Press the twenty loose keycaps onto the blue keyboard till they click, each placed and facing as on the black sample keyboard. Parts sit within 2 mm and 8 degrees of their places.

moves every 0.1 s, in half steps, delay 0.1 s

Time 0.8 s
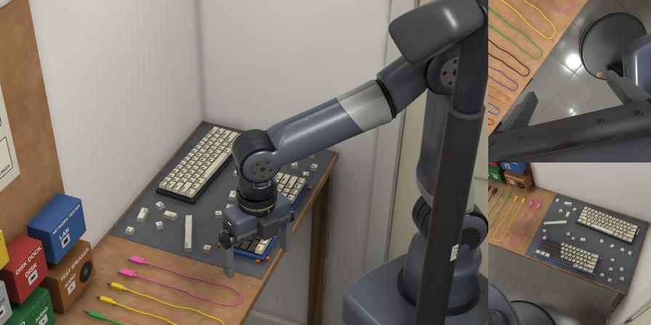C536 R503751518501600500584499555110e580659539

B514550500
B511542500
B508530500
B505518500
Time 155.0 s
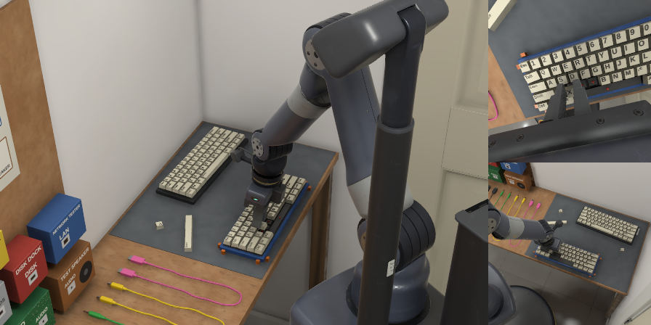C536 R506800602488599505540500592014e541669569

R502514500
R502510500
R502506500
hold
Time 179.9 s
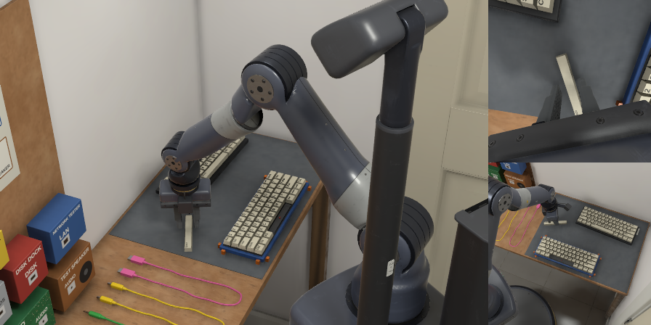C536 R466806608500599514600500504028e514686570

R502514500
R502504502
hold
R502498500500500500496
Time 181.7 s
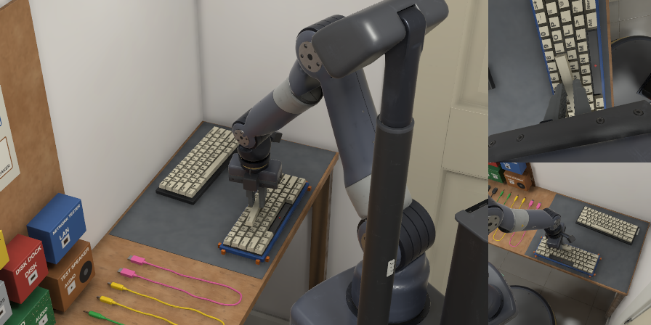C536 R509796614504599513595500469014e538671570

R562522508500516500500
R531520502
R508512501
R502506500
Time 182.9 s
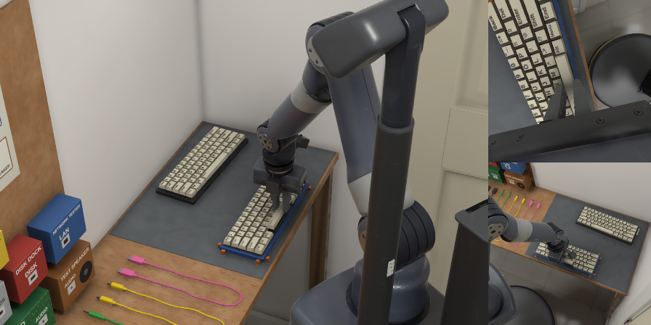C536 R519801616505599512592500461014e542671573

hold
R500508498
R500516498
R502514498
R502508500500502500500
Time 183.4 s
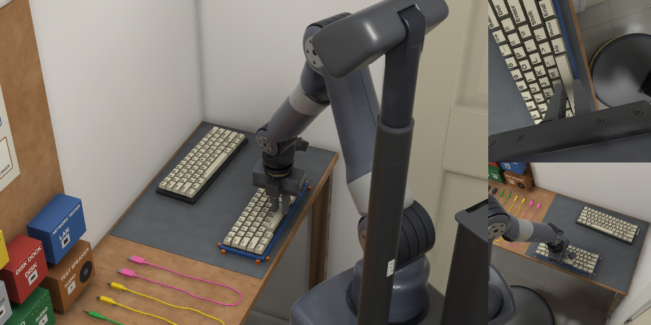C536 R519803616506599512592500461014e541672575

hold
R502500500500500500510
R500498500500500500507
hold
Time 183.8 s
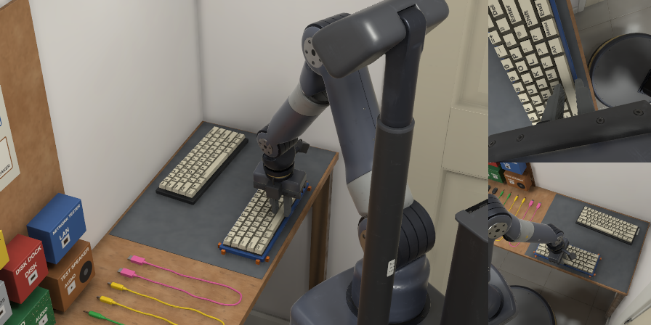C536 R520804615506599512592499460022e541672575

R498500500
hold
hold
R502494500
R502488500
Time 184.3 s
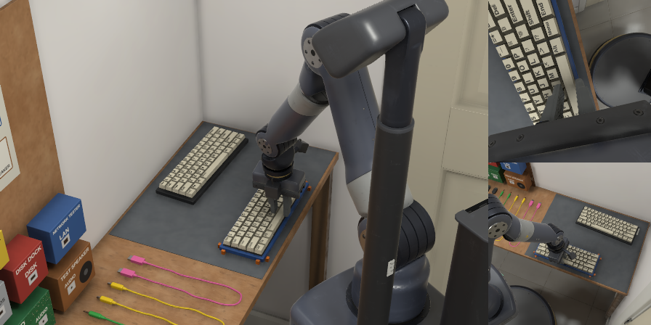C536 R519803616506599512592499460021e541672575

R502490500
hold
R502498500
R502498500500500500479
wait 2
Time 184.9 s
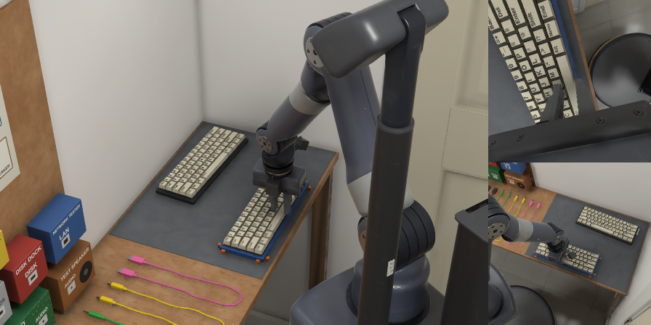C536 R519802616506599512592499460021e541672574

hold
hold
hold
hold
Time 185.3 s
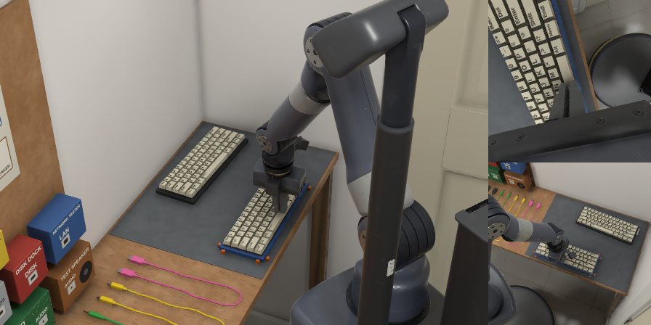C536 R519802616506599512592499460000e541672574

hold
R502500498
R502506498
R500514500
R500522500
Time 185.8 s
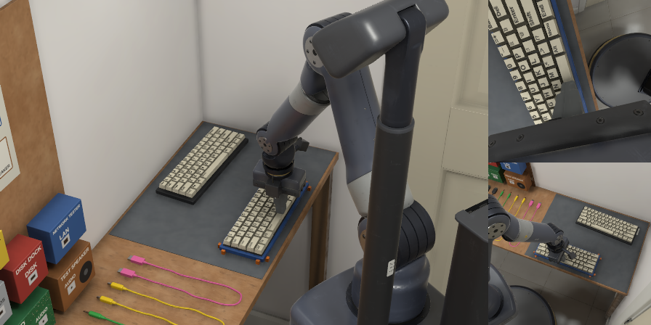C536 R519803616506599512592499460000e541672574

R500524500
R500526500
hold
hold
R502504500
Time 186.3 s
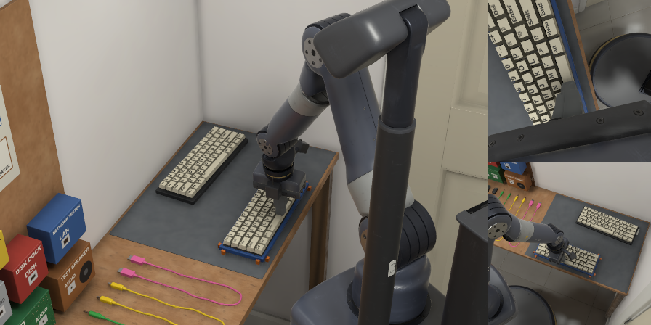C536 R519804616506599512592500460000e540673576

R500484500500496500540
R497470496502482500540
R495464493502462500540
R490456487500438500540
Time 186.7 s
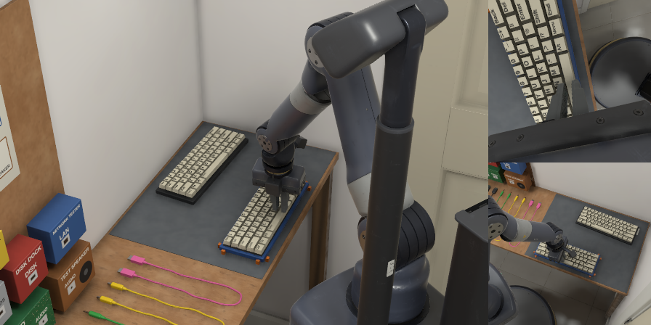C536 R519800615505599513595499469015e542671573

R486446484500422500540
R483440482500416500540
R485440480500412500540
R485442478500412500540
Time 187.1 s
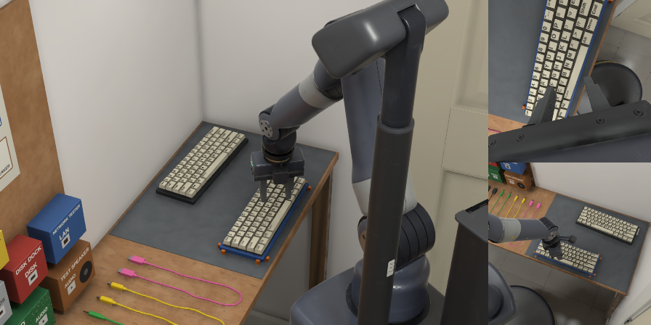C536 R516788612497599513597500526051e548665564

R485442478500412500540
R487444478498416500540
R489448479498422500537
R492460483500438500500
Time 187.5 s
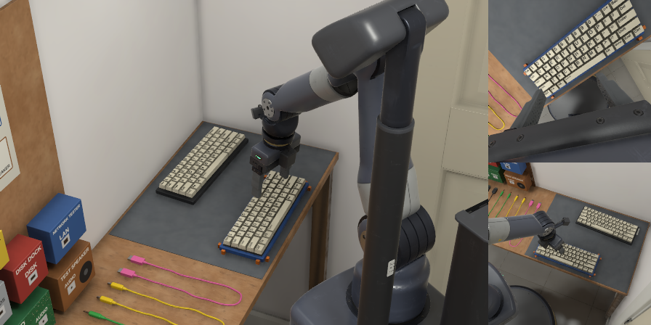C536 R513776607489599508562500578087e555661554

R494474489500458500500
R497486494500478500500
hold
hold
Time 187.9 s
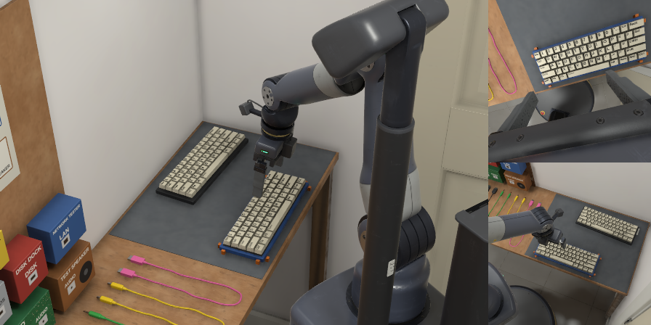C536 R511771604487599505539500592110e558660550

hold
hold
hold
hold
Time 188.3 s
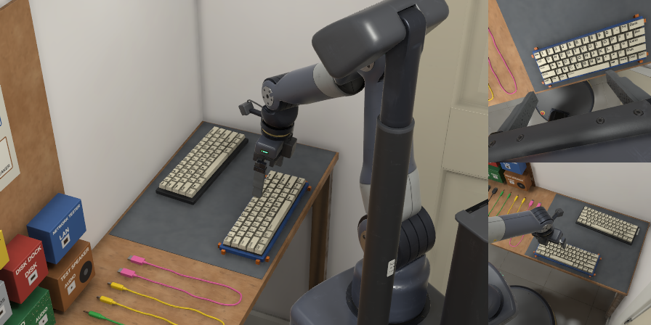C536 R511771604487599505539500592110e558660550

hold
hold
hold
hold
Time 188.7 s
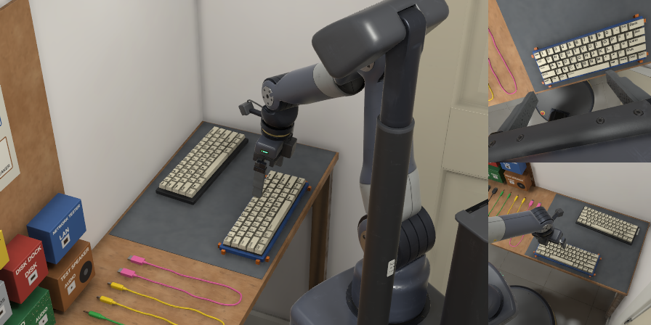C536 R511771604487599505539500592110e558660550

done
